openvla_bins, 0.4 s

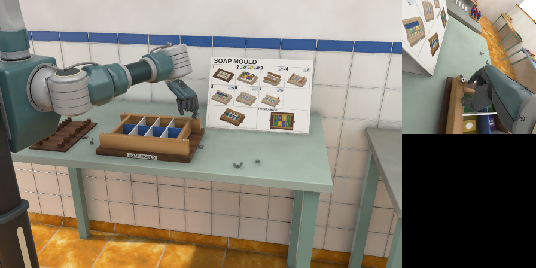R -53 -80 1553, 0 91 42, 84 23 -50, 22, tips 15 22 124, 15 75 126, 7 43 74, -10 41 65, -22 40 58. Base. Camera 669, -1 -91 -42

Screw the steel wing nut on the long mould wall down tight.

140 116 154 127 106 118 53 128 128 128 128 128 128 128 128 128 128 128 130 128 127 129 128 128 128
